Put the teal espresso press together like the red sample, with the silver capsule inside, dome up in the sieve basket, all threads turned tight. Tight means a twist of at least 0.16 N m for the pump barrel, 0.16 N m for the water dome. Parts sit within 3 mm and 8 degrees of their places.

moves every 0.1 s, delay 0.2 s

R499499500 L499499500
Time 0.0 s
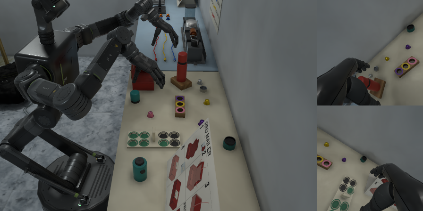C537 R485664500500600500599500485096t515488623i521606624m504606625r487607622l472604602e425643438 L503667594500600500401500515096t515512623i521394624m504394625r487393622l472396602e445659656

hold
Li501500500r500511501l500502501
Li502500500m501500500r500542494l502524507
Li502500500m502500500r502563467l506554496
Lr503549448l507560468
Lr502521458l504536455
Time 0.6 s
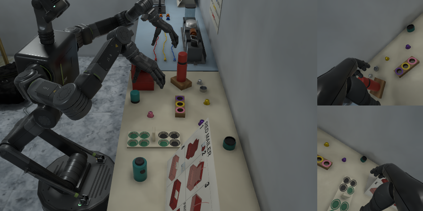C537 R485664500500600500599500485096t515488623i521606624m504606625r487607622l472604602e425643438 L503667594500600500401500515096t515512623i523395624m505394625r488440612l475426609e445659656

Ll501509466
Ll500499487
Lr500499495l501500495
Lr500499496l501500497
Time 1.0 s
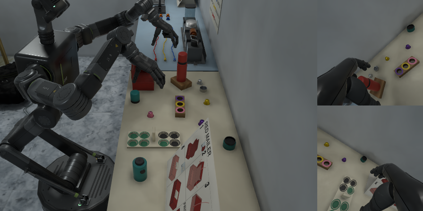C537 R485664500500600500599500485096t515488623i521606624m504606625r487607622l472604602e425643438 L503667594500600500401500515096t515512623i523394624m506394625r490461570l478461563e445659656

Ri501500500r500489501l500498501
Ri502500500m501500500r500458494l502476507
Rm502500500r502437467l506446496
Rm502500500r503451448l507440468
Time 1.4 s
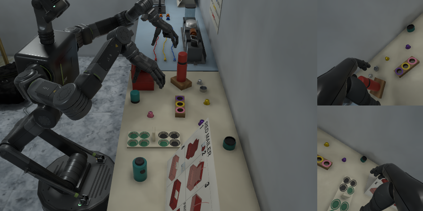C537 R485664500500600500599500485096t515488623i522605624m504606625r487588622l472596606e425643438 L503667594500600500401500515096t515512623i523394624m506394625r490460566l479461560e445659656

Ri501500500l505464455
Rl501491466
Rl500501485
Rr500501495
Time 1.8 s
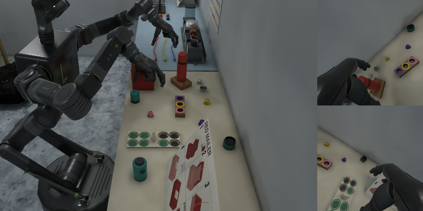C537 R485664500500600500599500485096t515488623i524605624m506606625r490539571l479538565e425643438 L503667594500600500401500515096t515512623i523394624m506394625r490460566l479461560e445659656

R498496499l500500497 L498496499
R498490499e503502502 L498490499e502498496
R498483499500500499500e504500505 L498482499500500499500e502494494
R498477500e504495506 L498476500e502489492
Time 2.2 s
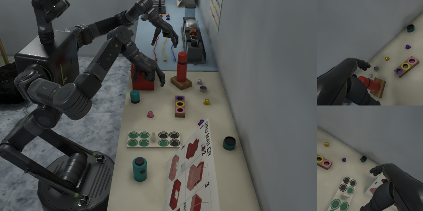C537 R485662500500600500599500485096t515488623i524605624m506606625r490540566l478539560e426643439 L503665594500600500401500515096t515512623i523394624m506394625r490460566l479461560e445659655

R497472500e504490508 L498472500e502486491
R498473500e502487507 L499473500e501483492
R499476500e501485506 L499475499e500481494
R500478499e500485505 L499478499e499482495
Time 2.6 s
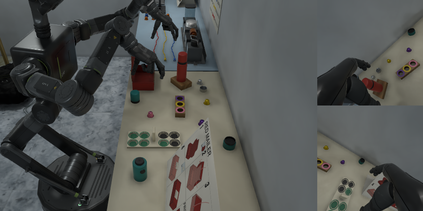C537 R484651500500600500599500485096t515488623i524605624m506606625r490540566l478539559e427639441 L503655594501600500401501515096t515512623i523394624m506394625r490460566l479461560e446653652

R500477499e501484505 L499477499e500481495
R499478499e501485504 L499478499e500483496
R499481500e501487504 L499480500e500484496
R499480500e502487505 L499480500e500484496
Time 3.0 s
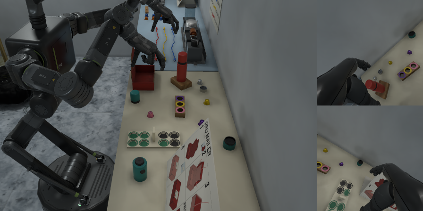C537 R485642500500600500599500485096t515488623i524605624m506606625r490540566l478539559e427633443 L503645594500600500401501515096t515512623i523394624m506394625r490460566l479461560e446645650

R499478499e502486505 L499478500e501483495
R499480499e502488505 L499479499500500500500e502484494
R499482499e503491505 L499482499e502487494
R499486500e503493505 L499486499e500489496
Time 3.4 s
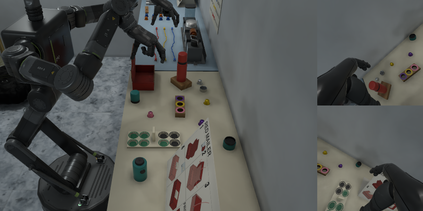C537 R485634500500600500599500485096t515488623i524605624m506606625r490540566l478539559e428628445 L503637594500600500401500515096t515512623i523394624m506394625r490460566l479461560e446639649

R499492500e503500505 L499492500e501496496
Re503504504
R498500499500500501500
L498497499500500500500
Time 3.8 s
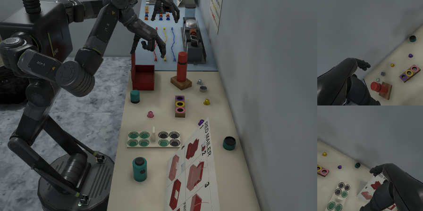C537 R485631500500600500599500485096t515488623i524605624m506606625r490540566l478539559e429627447 L503634594500600500401500515096t515512623i523394624m506394625r490460566l479461560e446637648

hold
hold
R499499500 B501499498
B507493490
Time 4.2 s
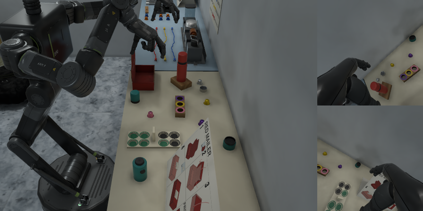C537 R485631500500600500599500485096t515488623i524605624m506606625r490540566l478539559e429627447 L503634594500600500401500515096t515512623i523394624m506394625r490460566l479461560e446637647

B516484477
B524474463
B531465451
B537459443
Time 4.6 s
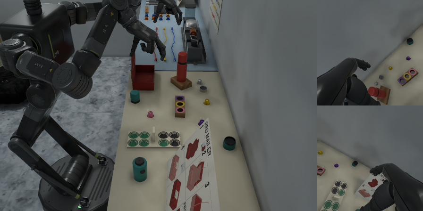C537 R486630487500600499598500479096t515488623i524605624m506606625r490540566l478539559e427627436 L510634580500600499402501521096t515512623i523394624m506394625r490460566l479461560e458637634

B540455438
B542453435
B541454435
B538457438
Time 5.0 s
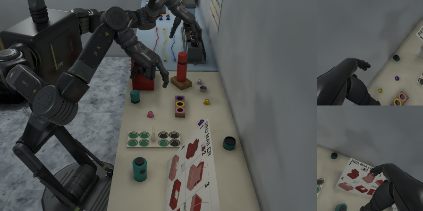C537 R487631442499600500592501462096t515488623i524605624m506606625r490540566l478539559e419627405 L527634529500600500408500538096t515512623i523394624m506394625r490460566l479461560e485637595

L497498502 B534461445
B528469456
B521477468
B513487481
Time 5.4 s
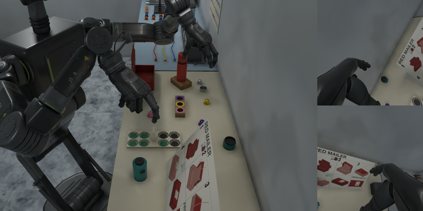C537 R479631404500600501585501447096t515488623i524605624m506606625r490540566l478539559e406627379 L533634483500600500415500553096t515512623i523394624m506394625r490460566l479461560e503637556

hold
hold
hold
hold
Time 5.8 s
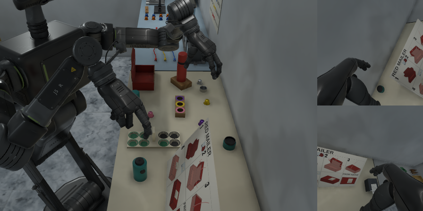C537 R477631398500600500583500444096t515488623i524605624m506606625r490540566l478539559e404627374 L534634475500600500417500556096t515512623i523394624m506394625r490460566l479461560e506637548

hold
hold
hold
hold
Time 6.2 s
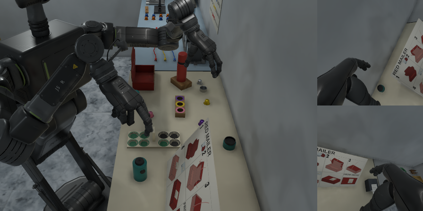C537 R477631398499600500583501444096t515488623i524605624m506606625r490540566l478539559e403627375 L534634475500600500417500556096t515512623i523394624m506394625r490460566l479461560e506637547

hold
hold
L504510502500501500500t500498500i500505501m500502500e499499509
L511523502t500493501i500510501m500507500e497504518
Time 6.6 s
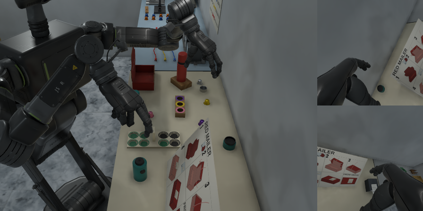C537 R477631398500600500583500444096t515488623i524605624m506606625r490540566l478539559e403627374 L534634476500600500417500556096t515512623i523394624m506394625r490460566l479461560e506637548

L517535505500502500500t500488501i500513501m500512500
L521543507500503500500t500493501i501505500m500512500
L524549508500503500500t500495500i501504500m500505500
L524549507499503499500t500496500m500503500
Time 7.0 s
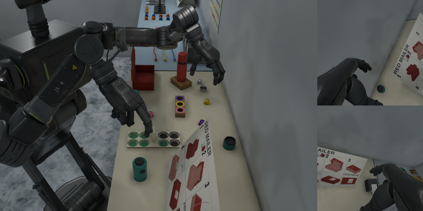C537 R477631398500600500583500444096t515488623i524605624m506606625r490540566l478539559e404627375 L541648477500600500419499558080t515502624i523407626m506406625r490460566l479461560e504642555

L523547507499502499500t500489501i499505500m500504500r500500499l500499499
L523547507500502500500t500498500i499500500m500501500r500499500
L523549507500503500500i500499500r500500501
L524549507500503499500r500500501
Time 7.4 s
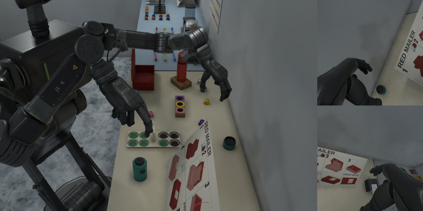C537 R477631398500600500583500444096t515488623i524605624m506606625r490540566l478539559e404627375 L551668480499600500421500561069t515494625i523410626m506410625r490460566l479461559e501650560

L524549507500503499500l500501501
L523548506
L523548506500502499500
L524548507500503499500
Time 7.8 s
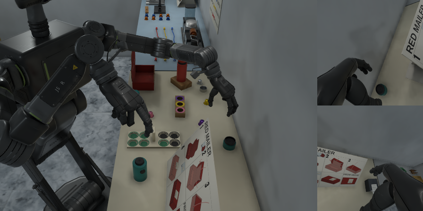C537 R477631398500600500583500444096t515488623i524605624m506606625r490540566l478539559e404627375 L562690483499600500424499565074t515497624i524409626m506408625r490460567l479461560e498657561

L524548507499503499500
L523548507499503499500
L522547506500503500500
L519543504500502500500
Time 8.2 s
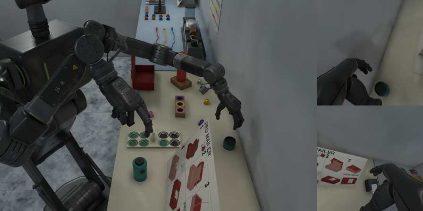C537 R477631398500600500583500444096t515488623i524605624m506606625r490540566l478539559e404627375 L572711486500600500427500568074t515498624i524409626m506408625r490460567l478461560e497664555

L512536502500501499500
L504526500
L500513500
hold
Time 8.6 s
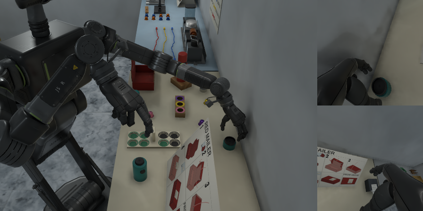C537 R477631398500600500583500444096t515488623i524605624m506606625r490540566l478539559e404627375 L578727488500600500428500569074t515498624i524409626m506408625r490460567l478461560e497667547

hold
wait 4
L498497499
L497496498
hold
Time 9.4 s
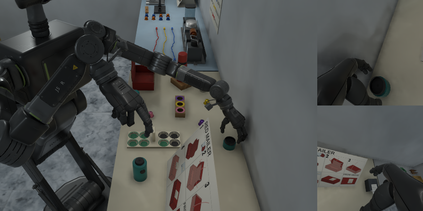C537 R477631398500600500583500444096t515488623i524605624m506606625r490540566l478539559e403627375 L578728488500600500428500569074t515498624i524409626m506408625r490460567l478461560e497668546

L498498500
hold
hold
L499504500
L499509500t500497500i500502500m500503500
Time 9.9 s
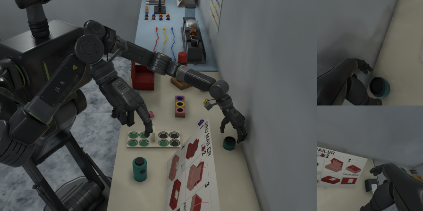C537 R477631398500600500583500444096t515488623i524605624m506606625r490540566l478539559e404627375 L578727487500600500428500569074t515498624i524409626m506408625r490460567l478461560e497668547

L498515500t500495500m500502500r500500499l500500499
L499516500t501481499i499509500m500509499r500500497l501499498
L499516500t500499500i500500499m500501500r500500499l501500500
L499512500t500488499i500507500m500508499r500500499l500500499
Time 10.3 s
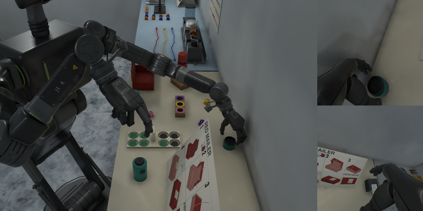C537 R477631398500600500583500444096t515488623i524605624m506606625r490540566l478539559e404627375 L578732488500600500428500569068t515493624i524411626m506411625r490460566l478461559e496670544

L498507500t499502500i500502500m500502500r500500501l500500501
L498504500t500502500i500506500m500505500r500500501
Lt501490499i500505500m500505500
Lt502472495i499513499m500513498r500500498l500500498
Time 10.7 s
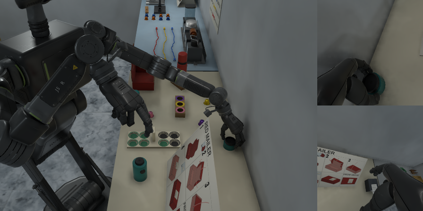C537 R477631398500600500583500444096t515488623i524605624m506606625r490540566l478539559e404627375 L578737487500600500428500569055t515486624i523416625m506417625r490460565l479461559e495671542

Lt504458487i498520497m500519495r500500497l501500497
Lt504458486i498521496m500520494r500500497
Lt504457486i498524496m500523494r500500497l501499497
L499492500t503458486r500500497
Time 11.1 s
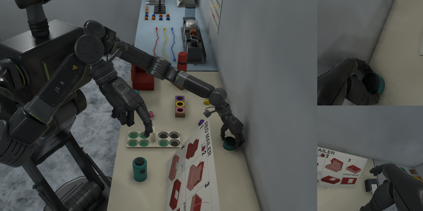C537 R477631398500600500583500444096t515488623i524605624m506606625r490540566l478539559e404627375 L578737488500600500428500569050t516484624i524418625m506419625r490460563l479461557e495671542

L498479501t502462488i498522496m500520495r500500497l500500498
L489472508t502467491i498517498m500516497r500500497l500500498
L474476520500499500500t501474494i499513498m500512497l500500498
L462483529500498500500t501481496i499509499m500509498r500499497l500499498e486497561
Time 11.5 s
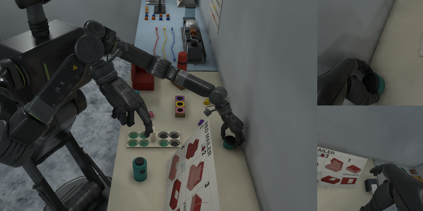C537 R477631398500600500583501444096t515488623i524605624m506606625r490540566l478539559e404627375 L578733488500600500428500569050t515484624i524419625m506419625r490460560l479460554e495670548

L456486534499497500500t500484497i499508499m500508498l500499498
L454488536499497501500i499509499
L453489536500497501500t501479496i499512499m500511498r499498499l500499499
L454489535500498501500t502468492i498517497m500516496
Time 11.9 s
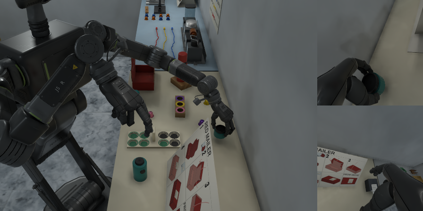C537 R477631399500600500583500444096t515488623i524605624m506606625r490540566l478539559e403627374 L563726500501600500426501567051t515485624i524418625m506419625r490459557l478459552e488667574

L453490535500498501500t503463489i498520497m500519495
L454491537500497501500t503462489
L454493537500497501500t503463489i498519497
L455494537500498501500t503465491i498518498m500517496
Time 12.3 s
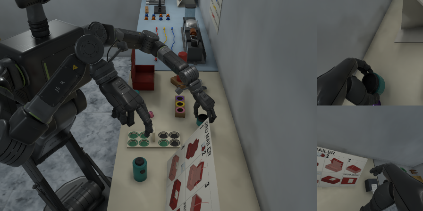C537 R477631398500600500583500444096t515488623i524605624m506606625r490540566l478539559e403627374 L544722515501600500423500564050t515484624i524419625m506419625r490458556l478458551e478654595

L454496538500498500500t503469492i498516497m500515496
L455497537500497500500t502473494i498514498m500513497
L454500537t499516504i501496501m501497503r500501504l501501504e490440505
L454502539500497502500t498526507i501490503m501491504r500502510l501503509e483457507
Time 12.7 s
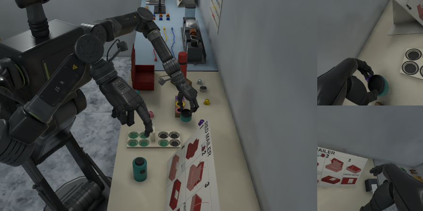C537 R477631399500600500583500444096t515488623i524605624m506606625r490540566l478539559e403627374 L525721531502600500421501561010t517458618i523434623m506433622r490458556l478458551e473626604

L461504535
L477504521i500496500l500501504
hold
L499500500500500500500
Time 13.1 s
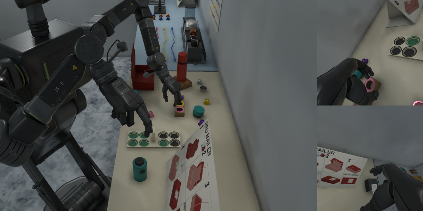C537 R477631398500600500583500444096t515488623i524605624m506606625r490540566l478539559e403627374 L509722546500600500419500559042t515481625i523425626m507425625r490460565l479461559e467614606

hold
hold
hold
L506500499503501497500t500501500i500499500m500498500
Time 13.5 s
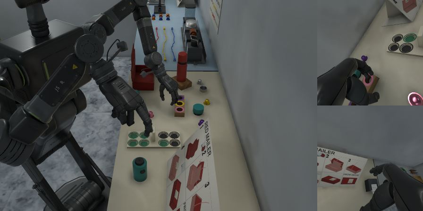C537 R477631398500600500583500444096t515488623i524605624m506606625r490540566l478539559e403627374 L508722546500600500419500559044t515483625i523424625m507424625r490460566l478461559e467614607

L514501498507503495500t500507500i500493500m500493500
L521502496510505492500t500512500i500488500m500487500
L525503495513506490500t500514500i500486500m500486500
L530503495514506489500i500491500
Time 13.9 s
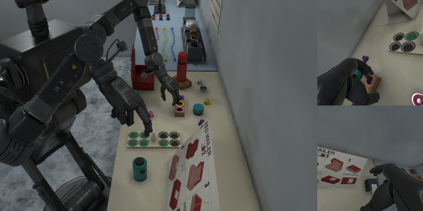C537 R477631399500600500583500444096t515488623i524605624m506606625r490540566l478539559e403627374 L512723546505600506421500561052t515487625i524419625m507419625r490460566l478461559e469617606

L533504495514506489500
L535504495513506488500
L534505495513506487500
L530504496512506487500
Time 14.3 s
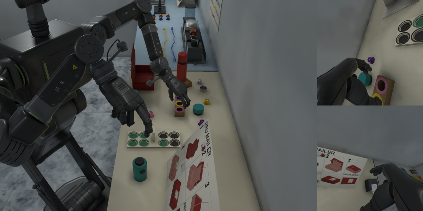C537 R477631398500600500583500444096t515488623i524605624m506606625r490540566l478539559e403627374 L526725545521595524426500568075t515498625i524408625m507408625r490460566l479461559e473629604

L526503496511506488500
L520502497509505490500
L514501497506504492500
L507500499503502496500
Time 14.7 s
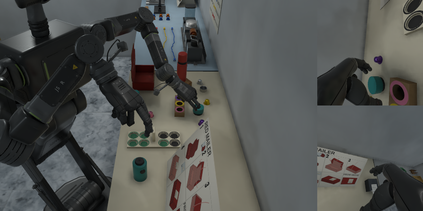C537 R477631398500600500583500444096t515488623i524605624m506606625r490540566l478539559e403627374 L539727544539585536432500574076t515499625i524408625m507408625r490460566l479461559e475641602

hold
hold
hold
hold
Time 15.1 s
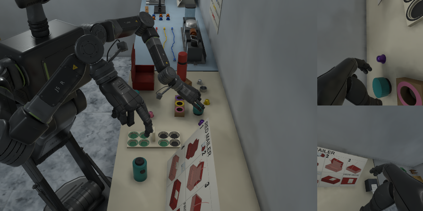C537 R477631398500600500583500444096t515488623i524605624m506606625r490540566l478539559e403627374 L542727544544581538434500575076t515499625i524408625m507408625r490460566l479461559e475643601

hold
L499500500
hold
L499499500
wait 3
L501503501501500499500i500501500m500501500
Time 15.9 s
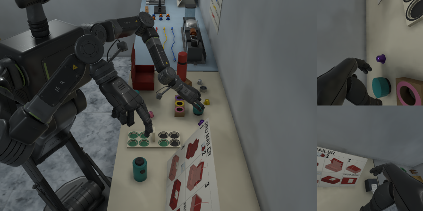C537 R477631398500600500583500444096t515488623i524605624m506606625r490540566l478539559e403627374 L542727544544581538434500575076t515499625i524408625m507408625r490460566l479461559e475643601

L503508503t500492501i500505501m500505500r500500499l500500499
L505513506t500497500i500504500m500504500r501500500l501500500
L508516507t500499499i500503500m500503500
L508516507t500501499r500500501l500500501
L507514507t500497500i500503500m500504500
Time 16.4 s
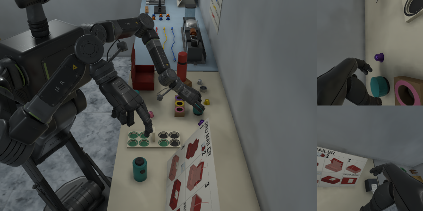C537 R477631398500600500583500444096t515488623i524605624m506606625r490540566l478539559e403627374 L544731546544581539434500575067t515494625i523412626m507412625r490460566l479461559e475647600

L505509505t500491500i500509500m500509500
L503504503t500489500i500511500m500512500
L500501501t500490500i500504500m500505500
Lt500497500i500501500
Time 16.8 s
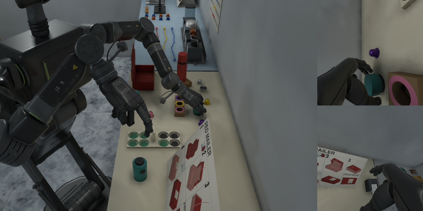C537 R477631398500600500583500444096t515488623i524605624m506606625r490540566l478539559e403627374 L548737548544581539434500575056t515489625i523419626m507418626r490460566l478461560e475650599

Lt501480497i499509498m499509497r500500498l501499498
Lt503465492i499518497m499518495r500500497
Lt504457487i498522496m499522493r500500497l501500497
L499499499i498521496r500500497l501500497
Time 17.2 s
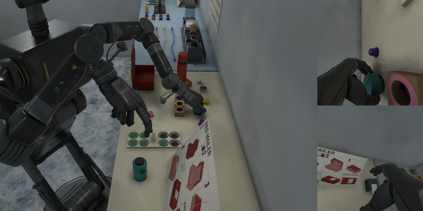C537 R477631398500600500583500444096t515488623i524605624m506606625r490540566l478539559e403627374 L548737549545581539434500575051t515487625i524421625m506420625r490460565l479460558e475650599

Lt505456486i498524495m500524493r500500497
Lt504458486i498523495r500500497l500500498
Lt504462489i498520496m500521494r500500497l500500498
L498494500499500500500t503467492i498517497m500518495l500500498
L497484501498500502500t503470493i498516497m500517495r500499497l500499498
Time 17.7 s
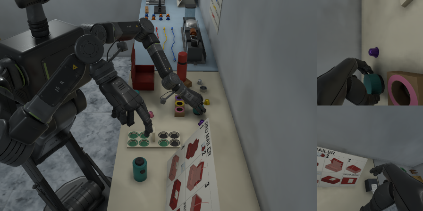C537 R477631398500600500583500444096t515488623i524605624m506606625r490540566l478539559e403627374 L548737548544581539434500575050t515486625i524422625m506421625r490460561l479461555e475650599

L493475503495499505500t502472494i498515498m500516496l500499498
L488471505491498509500t502473495i498514498m500515497
L483472507488498512500r500499499l500499499
L482473508488498514500t502471494m500516496l500499499
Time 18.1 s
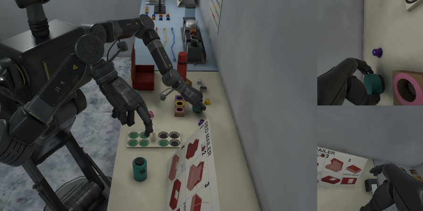C537 R477631398500600500583500444096t515488623i524605624m506606625r490540566l478539559e403627374 L545731549540585535433501575050t515487625i524422626m506421625r490459557l479460552e474639602

L481474509487498515500t502470493i499515497r499499499
L481475508487498515500t503465492i498517497m499518495r499499499
L480478509487498514500t503462490i498519496m499520494
L479481509486498514500t503461489r500499499
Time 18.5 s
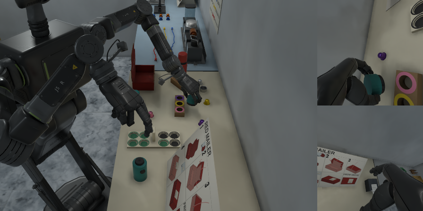C537 R477631398500600500583500444096t515488623i524605624m506606625r490540566l478539559e403627374 L538721552521596519431500573050t515487625i524422625m507421626r490458556l478458551e472621605

L478484509486498514500
L477487509486498513500
L474491509486498513500t503463490m500519494
L472495511486498514500t502465491i498517496m500518494
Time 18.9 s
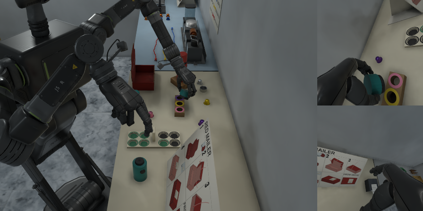C537 R477631399500600500583500444096t515488623i524605624m506606625r490540566l478539559e403627374 L528714555501600501429500571050t515487625i524422625m506421626r490457556l478458551e475601596

L471500512486498514500t502468492i498516497m500517495
L472504512487498514500t502470493i498515497m500516495
L473508511486498514500t502470494i499514498m500515496
L474511510486498513500t502470494
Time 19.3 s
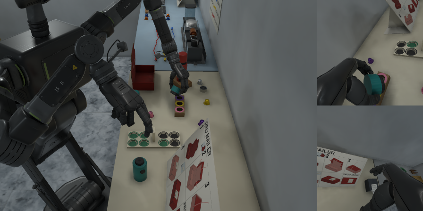C537 R477631398500600500583500444096t515488623i524605624m506606625r490540566l478539559e403627374 L517713559483597480427501568050t515487624i524423625m506422626r490457556l478458551e480597590

L476515509486498512500
L478517508486498512500
L479520508485498513500
L480522508485498513500t502468492i498515497m500516495
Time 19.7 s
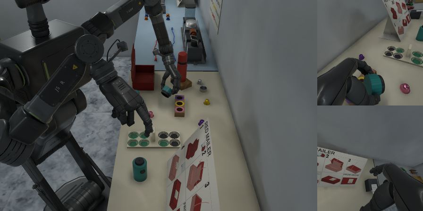C537 R477631398500600500583500444096t515488623i524605624m506606625r490540566l478539559e403627374 L506718562466586461425500566050t515488625i524423625m506422626r490457556l478458551e481609594

L480524508486498512500t502466492i498516497m500517495
L481523507487498511500t502465491i498517497
L485521506489498509500t503463490i498518496m500519494
L490520504493499506500
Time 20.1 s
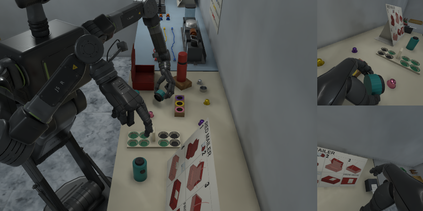C537 R477631399500600500583500444096t515488623i524605624m506606625r490540566l478539559e403627374 L498728565454568443423500564050t515487624i524423625m506422626r490457556l478458551e475628603

L495514501m500518494
L498506499t503464491i498517497
Lt503466492i498516497m499517495
Lt502467492i498515497
